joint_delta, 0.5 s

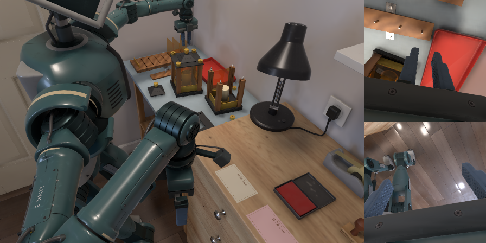R joints 111 92 -86 135 -73 108 -134, 269 -349 1075, 0 -1 -100, 0 -100 1, 110. L joints 72 74 -71 53 85 -88 87, 425 651 938, 1 1 -100, 95 32 1, 22. Torso joints 408. Base. Camera 236 -692 1597, 9 74 -67, 99 -13 0

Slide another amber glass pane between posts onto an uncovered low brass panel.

R500500500501501500501500 L500500500501500500500500 B501538500
